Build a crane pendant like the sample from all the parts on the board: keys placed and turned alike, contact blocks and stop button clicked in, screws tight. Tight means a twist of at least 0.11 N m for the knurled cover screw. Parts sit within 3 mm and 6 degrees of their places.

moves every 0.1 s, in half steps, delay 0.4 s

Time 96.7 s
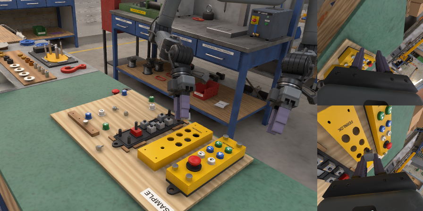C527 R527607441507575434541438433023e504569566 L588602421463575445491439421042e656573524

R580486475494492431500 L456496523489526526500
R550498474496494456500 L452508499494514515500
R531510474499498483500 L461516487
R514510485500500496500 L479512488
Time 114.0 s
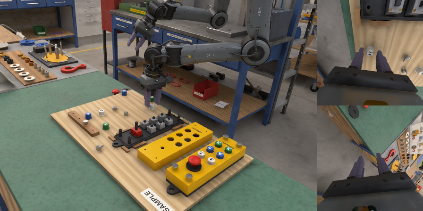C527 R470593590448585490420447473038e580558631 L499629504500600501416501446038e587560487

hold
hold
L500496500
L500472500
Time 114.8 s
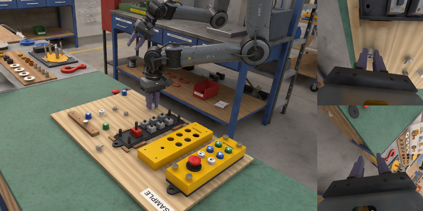C527 R470593590448585490420447473038e580558631 L499630504500600501416501446020e586560487

L483486450515440541500e564478589
L484486444516434528500e536482572
L488486437517430515500e512492523
L487484432518428506500e499502495
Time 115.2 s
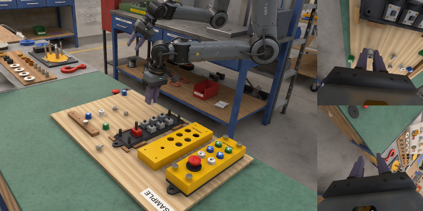C527 R470594589448585490420447473038e580558630 L497623499482598503431489429020e594558487

L489486436520428502500e488506493
L492486439520428498500e478508498
L494488439519430491500e461510507
L499490443519436476500e440518488
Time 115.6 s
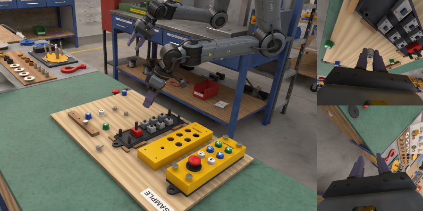C527 R470593589448585490420447473038e580558630 L494620486463593500477491403020e602555500

L501492452520440463500e427522455
L502494457517446459500
L504498463511454462500
L503514479505474475500
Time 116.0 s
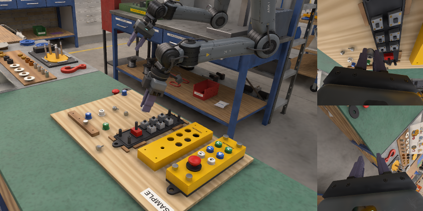C527 R470594590448585490420447473038e580558631 L492617471473596496537506407020e593558500

L502528492502492489500
L502524501501498498500
L502512501
hold
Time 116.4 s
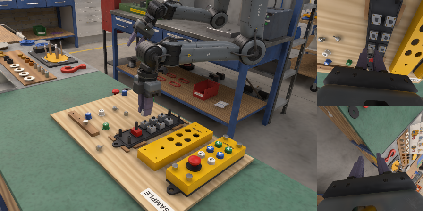C527 R470593589447585490420447473038e580558631 L492616464498600500565501424020e582560489

hold
hold
hold
hold
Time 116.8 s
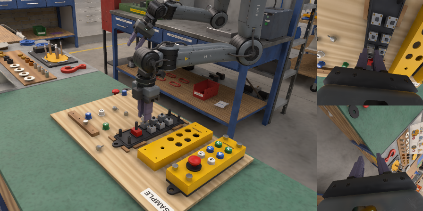C527 R470593590448585490420447473038e580558631 L493621464500600501567500426020e579561489

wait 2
L502500501
L501500503498498499500
L501502503
L500504500
L500508500
L500510500
L500510500
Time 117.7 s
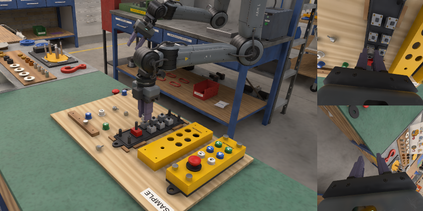C527 R470594589448585490420447473038e580558631 L493621464500600500567500426020e579561488

L500510500
hold
L500502500
hold
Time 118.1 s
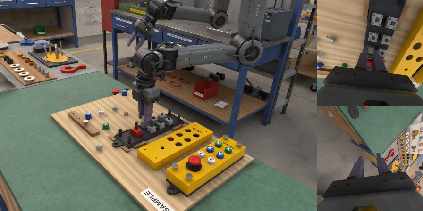C527 R470593589448585490420447473038e580558631 L493622464501600500567499426020e579561488

hold
L500502500500500500510
L500502500500500500508
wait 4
L500488500500500500509
L500470500
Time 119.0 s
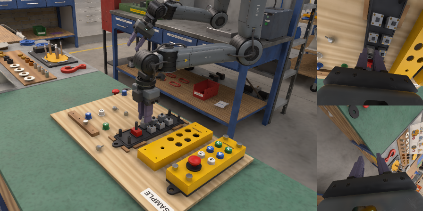C527 R470594589448585490420447473038e580558631 L493623464500600500567500426021e579561489

L479464499500494500500
L438474498500484500500
L403486499500472500500
L388494497500464500500
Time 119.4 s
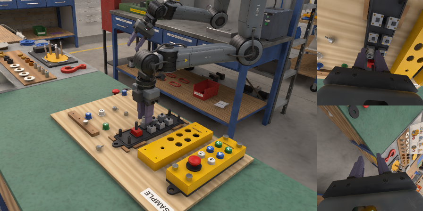C527 R470593590448585490420447473038e580558631 L493622464500600500567500426028e579561488

L393508497500462500500
L402524498500468500500
L427536498500478500500
L461540500501488503500
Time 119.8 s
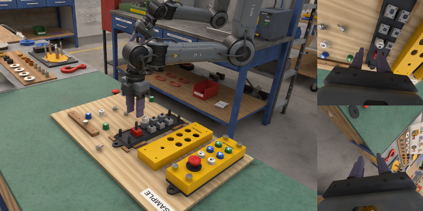C527 R470593589448585490420447473038e580558631 L481617464500600500576500435037e568560484

L487532502
L499516502
hold
hold
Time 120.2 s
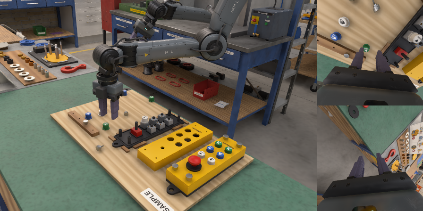C527 R470593590447585491420447473038e580558631 L460621463501600500589499455037e545556484

hold
hold
hold
hold
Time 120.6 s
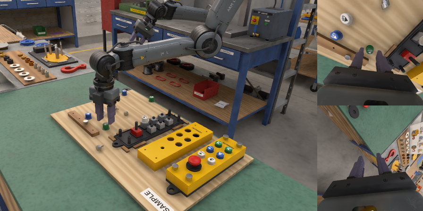C527 R470593589448585490420447473038e580558631 L458625463500600500590500456037e542555486

L498516499
L498528499498502499500
L499528502
L500522500500500500463
L500512500
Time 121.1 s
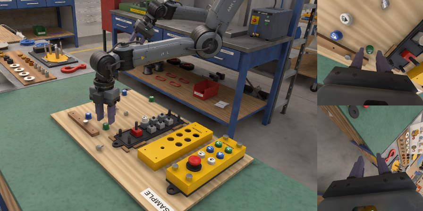C527 R470594589448585490420447473038e580558631 L458625463500600500590500456037e543555486

hold
hold
hold
hold
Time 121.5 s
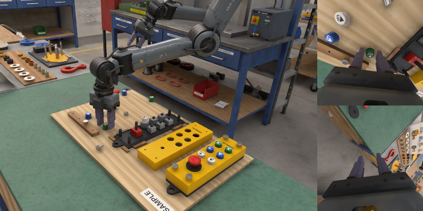C527 R470593589448585490420447473038e580558631 L458631463501600500590499456037e541554487

hold
hold
L500496500
L500474500
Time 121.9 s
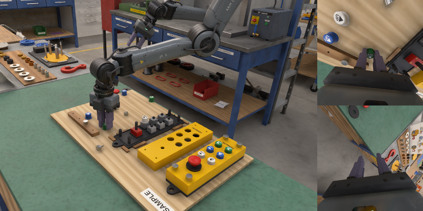C527 R470593589448585490420447473038e580558631 L458632463500600500590500456021e541554487

L503446499
L519424500500502500500
L544418505500508500500
L577442511501514498500
L603472514501520498500
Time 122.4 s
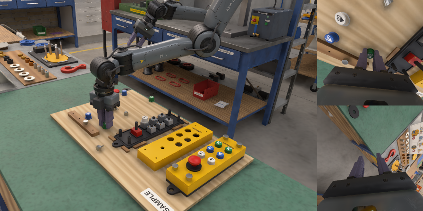C527 R470593590448585490420447473038e580558631 L458629463500600500590500456020e541554487

L618492516501522498500
L624500518501524498500
L624502515499524497500
L624504515499524497500
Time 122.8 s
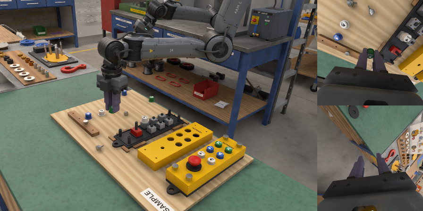C527 R470593589448585490420447473038e580558630 L470613465500600500586500449020e561560482

L616512515501522498500
L601522513500518500500
L560534508500512500500
L522540502
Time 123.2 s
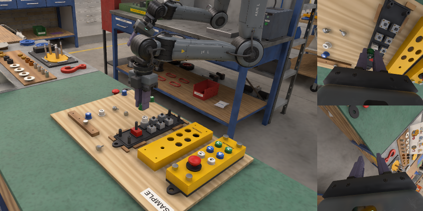C527 R470594590448585490419447473038e580558630 L494612468500600499577500436020e581560483

L502526501
L501510498
hold
L500502500
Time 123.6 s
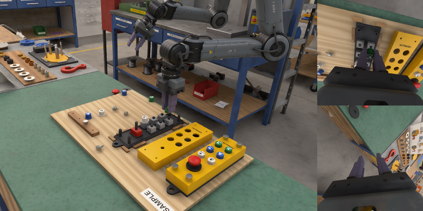C527 R471594590448585490419447473038e580558630 L515617470500600500567500426020e601556491

hold
hold
hold
hold
